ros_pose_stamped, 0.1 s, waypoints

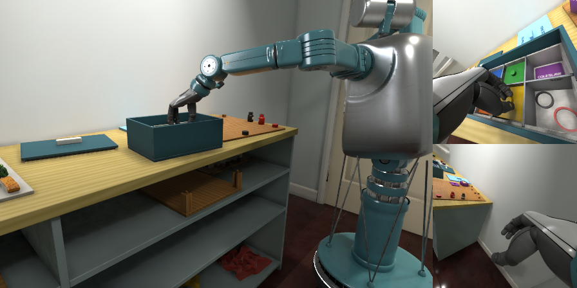R 499 -371 1042, -5 32 -95, 81 57 15, 48, tips 15 15 124, 21 78 126, 4 78 125. L 341 750 872, 1 0 -100, -74 -67 -1, 12, tips 14 -32 125, 25 -58 126, 6 -61 126. Base. Camera -435 1174 1068, 78 -56 -27, -58 -81 2
right_pose: {position: {x: 0.4989, y: -0.3714, z: 1.0416}, orientation: {x: -0.445, y: -0.880, z: -0.134, w: 0.097}}
right_gripper: {position: 0.0480}
right_thumb: {thumb_x: 0.0153, thumb_y: 0.0155, thumb_z: 0.1245}
right_index: {index_x: 0.0211, index_y: 0.0784, index_z: 0.1256}
right_middle: {middle_x: 0.0041, middle_y: 0.0784, middle_z: 0.1253}
left_pose: {position: {x: 0.3411, y: 0.7495, z: 0.8723}, orientation: {x: -0.914, y: 0.405, z: -0.002, w: 0.003}}
left_gripper: {position: 0.0120}
left_thumb: {thumb_x: 0.0144, thumb_y: -0.0324, thumb_z: 0.1248}
left_index: {index_x: 0.0251, index_y: -0.0575, index_z: 0.1260}
left_middle: {middle_x: 0.0061, middle_y: -0.0613, middle_z: 0.1257}
base: {forward: 0.0000, left: 0.0000, turn_left: 0.000}

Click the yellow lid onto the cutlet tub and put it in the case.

right_pose: {position: {x: 0.4988, y: -0.3717, z: 1.0422}, orientation: {x: -0.451, y: -0.878, z: -0.132, w: 0.093}}
right_gripper: {position: 0.0483}
right_thumb: {thumb_x: 0.0146, thumb_y: 0.0152, thumb_z: 0.1251}
right_index: {index_x: 0.0211, index_y: 0.0785, index_z: 0.1258}
right_middle: {middle_x: 0.0042, middle_y: 0.0786, middle_z: 0.1254}
left_pose: {position: {x: 0.3410, y: 0.7496, z: 0.8858}, orientation: {x: -0.914, y: 0.405, z: -0.002, w: 0.004}}
left_gripper: {position: 0.0216}
left_thumb: {thumb_x: 0.0144, thumb_y: -0.0274, thumb_z: 0.1248}
left_index: {index_x: 0.0241, index_y: -0.0655, index_z: 0.1259}
left_middle: {middle_x: 0.0061, middle_y: -0.0673, middle_z: 0.1257}
base: {forward: -0.0003, left: -0.0006, turn_left: 0.000}
